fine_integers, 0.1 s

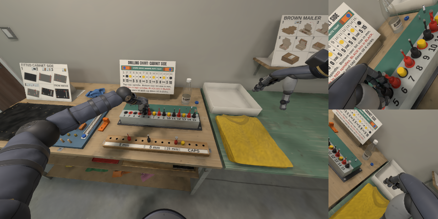R 480 -400 337, 0 0 -100, 98 17 0, 96, tips 15 -12 123, 21 106 124, 4 106 125, -13 107 122, -28 104 102. L 666 126 92, 1 -1 -100, -89 46 -1, 10, tips 12 -32 124, 25 -60 127, 4 -54 125, -12 -50 122, -28 -53 109. Base. Camera 134 0 580, 75 0 -66, -1 -100 0
47988,-39980,33693,-20180,-24056,16,9600,1497,-1205,12306,2111,10566,12424,396,10634,12532,-1254,10670,12162,-2815,10437,10222,66614,12633,9171,-16320,26827,-172,1018,1160,-3166,12377,2471,-5967,12655,369,-5402,12506,-1245,-5033,12154,-2797,-5275,10936,0,0,0

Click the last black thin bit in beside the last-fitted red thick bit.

47989,-39997,33661,-20176,-24054,11,9600,1492,-1200,12307,2112,10562,12425,393,10631,12533,-1256,10666,12164,-2816,10434,10224,66645,12528,9231,-16313,26829,-178,1524,1160,-2966,12377,2471,-6367,12655,369,-5902,12506,-1245,-5533,12154,-2797,-5775,10936,-1,0,1
